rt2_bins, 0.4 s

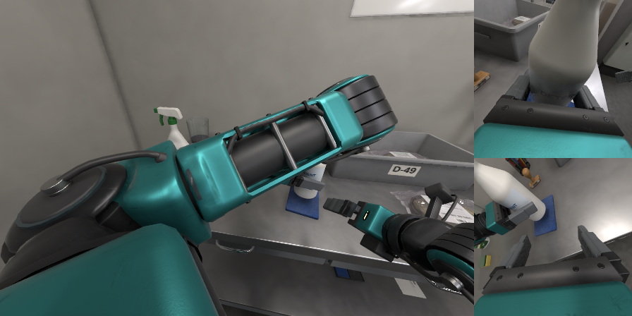R 453 142 107, 46 65 -61, 51 -75 -41, 94. L 532 287 96, 79 -53 -31, -56 -83 0, 75. Camera 91 74 417, 49 71 -51, 82 -57 0

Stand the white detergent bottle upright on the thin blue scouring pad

0 128 128 128 128 128 128 0 128 128 111 128 128 128 77
